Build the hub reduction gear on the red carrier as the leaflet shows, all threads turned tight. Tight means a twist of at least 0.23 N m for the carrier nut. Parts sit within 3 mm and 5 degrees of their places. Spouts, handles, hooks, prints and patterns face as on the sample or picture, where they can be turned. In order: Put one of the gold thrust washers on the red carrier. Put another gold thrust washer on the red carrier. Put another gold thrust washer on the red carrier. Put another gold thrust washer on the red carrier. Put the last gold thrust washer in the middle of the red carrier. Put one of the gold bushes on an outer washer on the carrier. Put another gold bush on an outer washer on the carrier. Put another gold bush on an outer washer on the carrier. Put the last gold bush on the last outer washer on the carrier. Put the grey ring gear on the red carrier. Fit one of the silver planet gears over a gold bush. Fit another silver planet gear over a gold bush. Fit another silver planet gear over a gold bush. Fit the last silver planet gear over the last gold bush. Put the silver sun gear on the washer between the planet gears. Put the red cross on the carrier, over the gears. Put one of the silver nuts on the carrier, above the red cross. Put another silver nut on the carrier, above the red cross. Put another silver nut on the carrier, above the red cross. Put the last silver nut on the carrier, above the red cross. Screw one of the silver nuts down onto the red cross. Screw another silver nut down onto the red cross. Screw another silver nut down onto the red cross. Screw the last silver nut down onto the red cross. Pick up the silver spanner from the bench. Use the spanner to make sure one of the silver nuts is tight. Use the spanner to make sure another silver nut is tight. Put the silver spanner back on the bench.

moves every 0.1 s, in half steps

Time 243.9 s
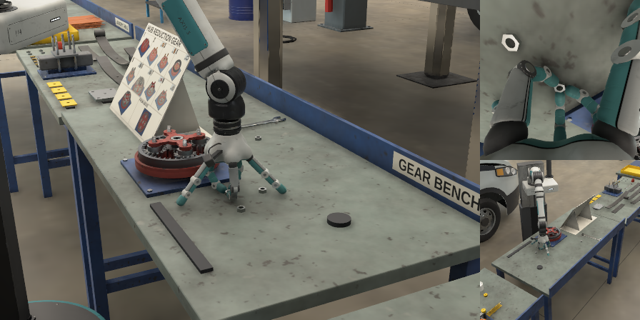C521 R490642567500600500476501597016t500484633i613463629m509513633r490513633l388463629e432498588

Rt500504497i495501504m498497497r502497497l503501503
R499498498t500505496i494502505m497496497r503496497l507503506
R499490498i494502505l508503507
R497478499i494502505m498497498
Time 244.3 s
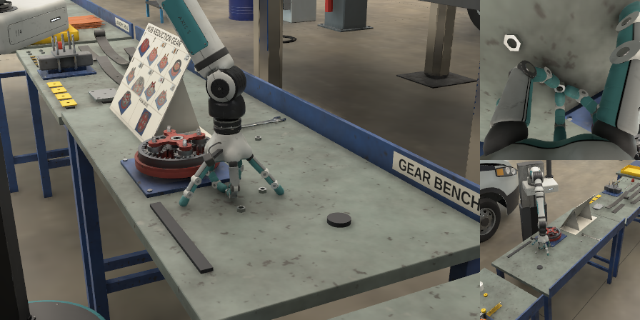C521 R491641567500600499476501597014t500485631i608465633m509512632r491512632l393465634e432497588

R496458502500498500500i494502505l506502505
R495442503500494500500t500504498i494502504l506502505
R491428505500490500500i494502504
R483422511500486500500i494502504
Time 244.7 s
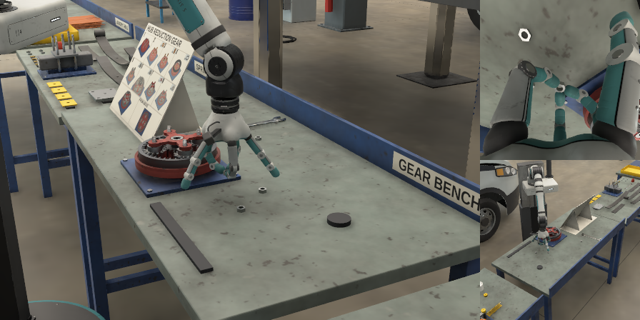C521 R490630568501600499472501596014t500485632i600467639m509512632r491512632l399467640e429488589

R475426521500484500500i493502504
R465436528501484502500i493502504
R450448539501482502500
R439458547500482500500i495502503
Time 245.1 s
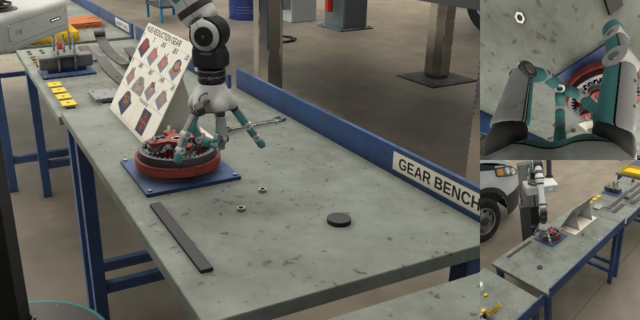C521 R481615575501600499458501591014t500485632i593470643m509512632r491512632l400468640e423473593

R431472556500482500500
R429482557501484502500
R437496548501488502500
R451506536501492502500
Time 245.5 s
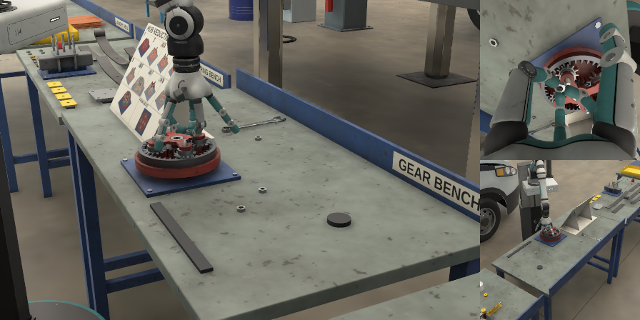C521 R469613586501600499450501586014t500485632i590471645m509512632r491512632l401468640e417463599

R471512523
R485514510
hold
hold
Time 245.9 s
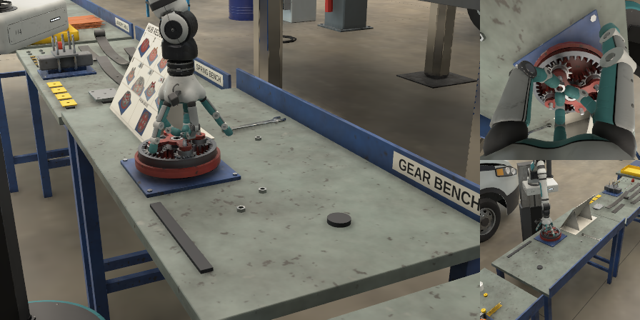C521 R465615589500600500448500586014t500485632i590471645m509512632r491512632l401468640e417463600

R499498498
hold
hold
R499500498502500499500
R498502496
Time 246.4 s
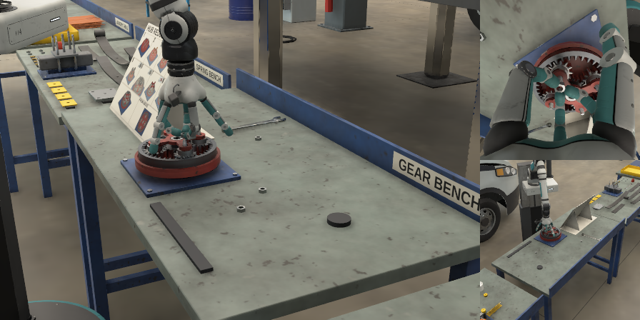C521 R465616589500600500448500586014t500485632i590471645m509512632r491512632l401468640e417463600

R498506496
R497506499
R497508499
R497508499
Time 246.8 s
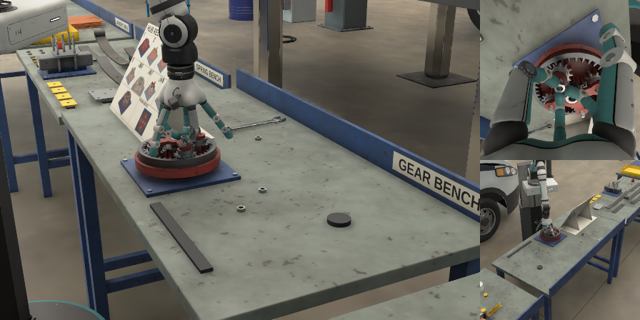C521 R465617589500600500448500586014t500485632i590471645m509512632r491512632l401468640e418464600

R499506498
R497506499
R497506499
R497504499500504500500
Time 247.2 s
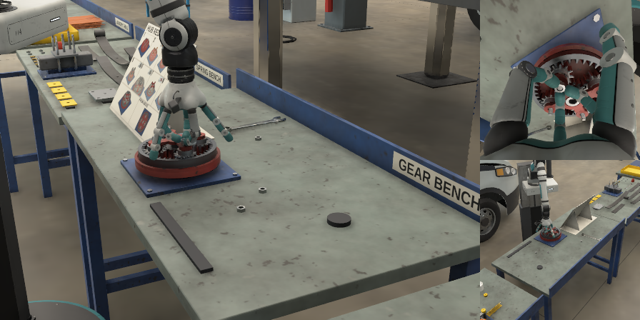C521 R465619589500600500448500586014t500485632i590471645m509513632r491512632l401468640e419465599

R499500498500524500500
R499500498500548500500
R497500499500572500500t500503498m496497498
R497498499502588499500
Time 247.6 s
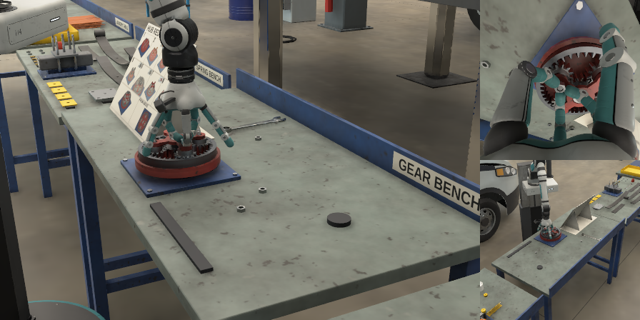C521 R465619589500600500479500598014t500485632i590471645m510513632r492512632l401468640e419466599

R497498499502586499500
R499500498500570500500
R499500498500540500500
R497498499500514500500
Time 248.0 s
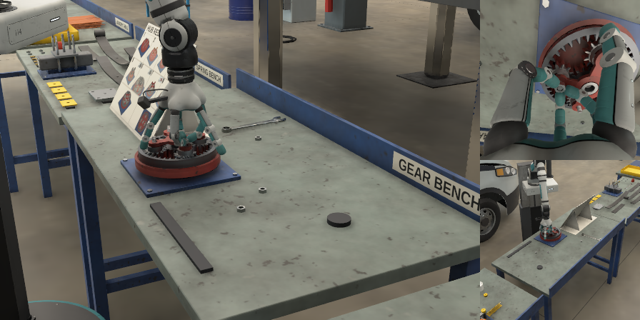C521 R465619589501600500529499596014t500485632i590471645m509513632r491512632l401468640e419466599

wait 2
Rt500503498m498498498r502498498
Rt500501499m499499499r501499499
Rt500499500m500501500r500501500
hold
Rt500499500m501501500r499501500
Rt500499500m501501500
Rt500497500m502503500r498503500
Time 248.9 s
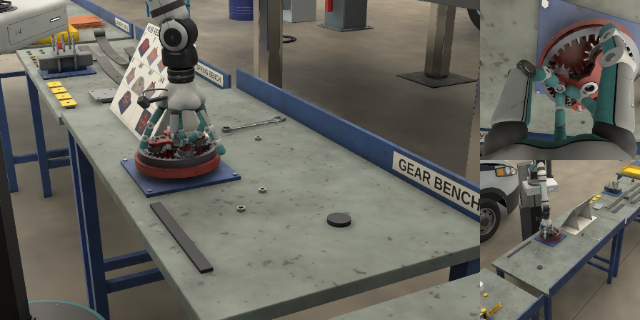C521 R465619589500600500529500596018t500483632i590471645m510514632r490514632l401468640e419466599

Rt500493500i508497496m504505500r496505500l496499497
R499500498i513496492l493498495
Ri513496492
Ri511496492l493498494
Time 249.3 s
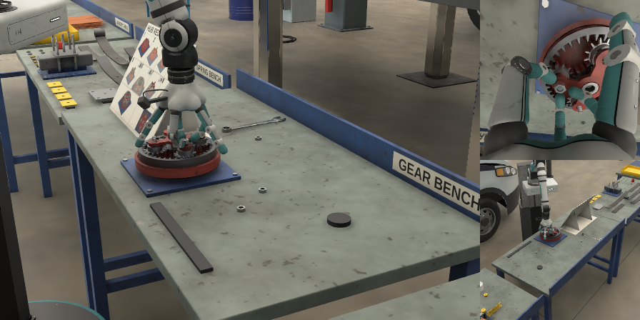C521 R465619589500600500529500596030t500477632i602467638m513519632r487518632l395466636e419466599

Ri511496491l494498495
R497496499i509497492l494498495
R501484497l495498495
R506472494
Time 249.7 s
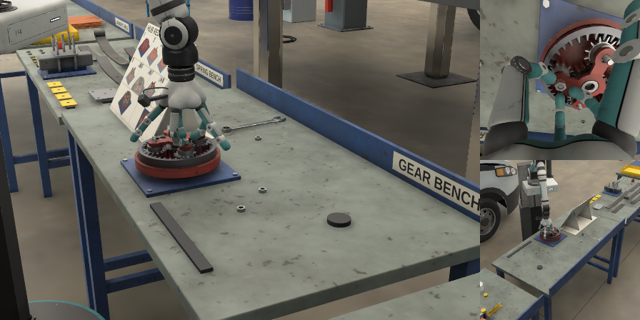C521 R465618589500600500529500596031t500476632i611464631m514519632r487519632l389464631e419465599

R521464488500502500500l498499498
R540464482500506500500
R566474471500508500500l496499496
R586488462500510500500i501500500l498500498
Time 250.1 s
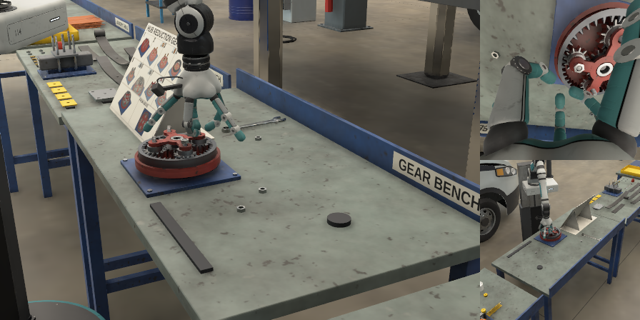C521 R474611585500600500532500595031t500476632i612464629m514519632r487519632l388464630e418464599

R596498459500512500500l499500499
R596506459500514500500l498499498
R590516460499514498500
R579524466501512497500l498499498
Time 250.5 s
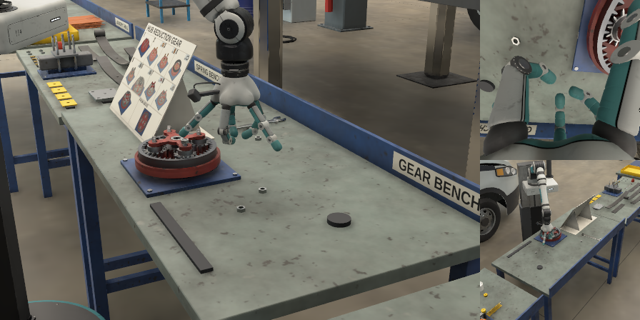C521 R497614575500600500543500590031t500476632i613464629m514519632r487519632l387463629e426477595

R564534472501510497500
R551544477499510498500
R539560483499510498500
R528572489499508498500
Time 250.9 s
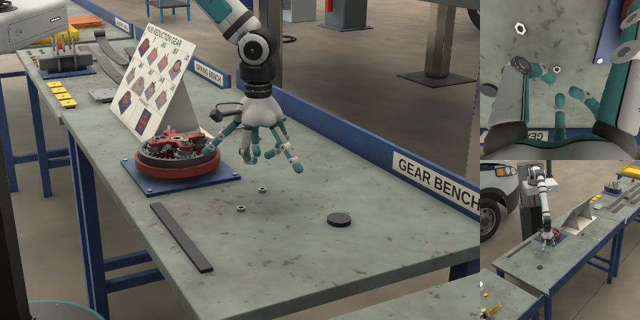C521 R508625571500600500549500587031t500476632i613464629m514519632r487519632l387463629e432494592

R515574494499506498500
R505566497499506498500
R499546498
R497526499
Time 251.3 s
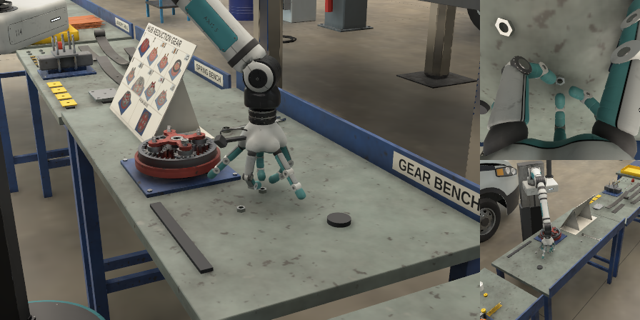C521 R509638570500600500552500585031t500476632i613464629m514519632r487519632l387463629e435507591

R497510499
hold
hold
hold
R497502499501498502500
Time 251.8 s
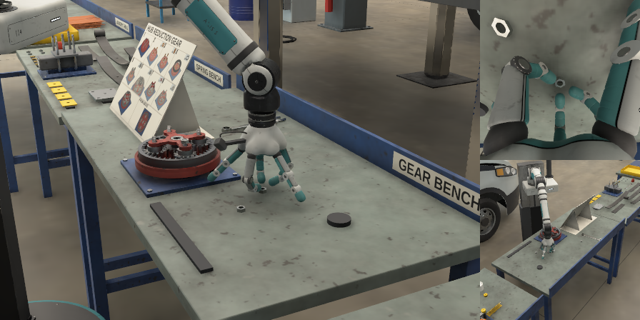C521 R509639570501600500552500585031t500476632i613464629m514519632r487519632l387463629e435508591

R496508497501496502500
R496512497
R497514499
hold
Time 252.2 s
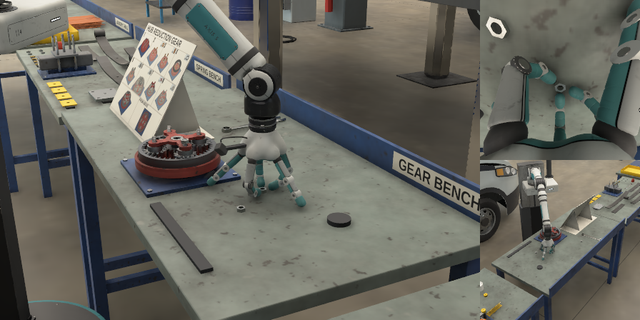C521 R509642570500600500550500586031t500476632i613464629m514519632r487519632l387463629e435511591

hold
Rt500500501
hold
Rt500501500m499499500r501499500
Rt500505500m497496500r503496500
Rt500508500m495493500r505494500
Rt500510500m494492500r506492500
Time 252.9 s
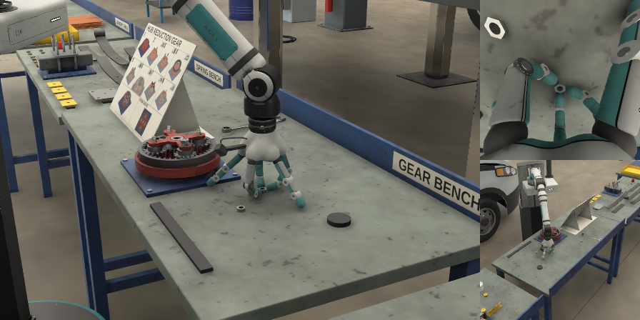C521 R509642570500600500550500586026t500479633i613464629m512517632r488517632l387463629e435511591

Rt500502499i499500501m499498499r501498499l501500501
R499500498t500503498i496501503m498497498r502497498l503501503
R497498499t500504495i494502505m497496496r502496496l507502506
R497488499i494502505m497497497r503497497l508503507
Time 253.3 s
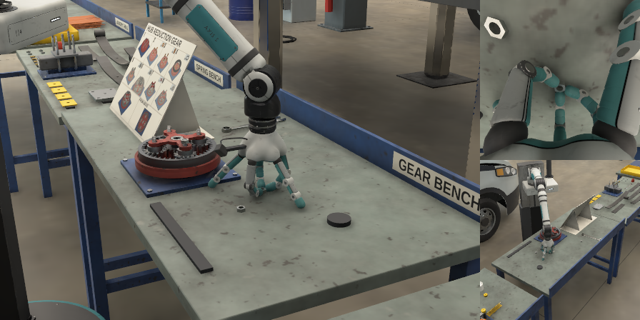C521 R509642570500600500550500586015t500485632i609465632m509513632r491512632l390464632e435512591

R497474499t500504498i494502505m498497498r503497498l507502506
R497452499500502500500i494502505l506502505
R497430499500506500500i494502505l506502505
R496414500500510500500i494502504r502497498
